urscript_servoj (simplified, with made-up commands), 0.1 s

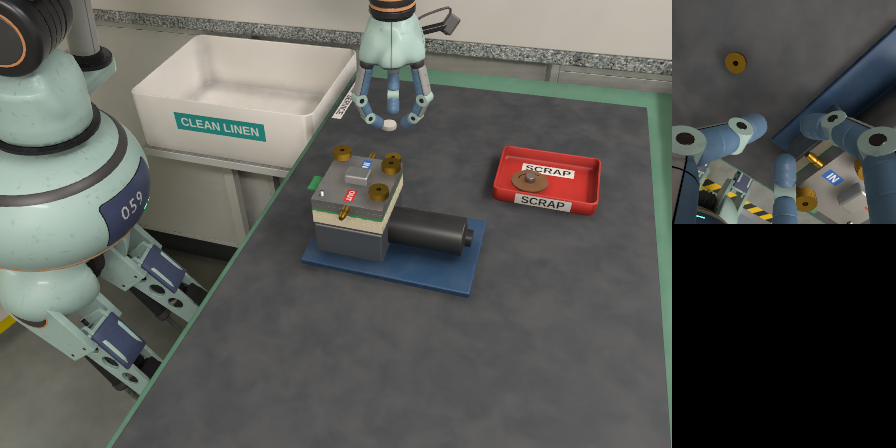R joints -9 23 100 -2 48 93, 476 78 149, 1 -1 -100, 13 -99 1, 30, tips 0 -23 147, 19 11 146, -20 12 147. Torso joints 258. Base. Camera 595 -674 603, -21 73 -66, 97 23 -6
servoj([-0.1613, 0.3978, 1.7507, -0.0414, 0.8363, 1.6305])
rq_move(201)
set_thumb([0.000, -0.023, 0.147])
set_index([0.019, 0.011, 0.146])
set_middle([-0.020, 0.012, 0.147])
set_torso([0.258])
set_base([0.000, 0.000, 0.0000])

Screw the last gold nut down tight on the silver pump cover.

servoj([-0.2117, 0.4418, 1.7643, -0.0505, 0.7784, 1.1909])
set_thumb([0.000, -0.023, 0.146])
set_index([0.020, 0.011, 0.146])
set_middle([-0.019, 0.013, 0.147])
set_base([0.000, 0.000, -0.0001])
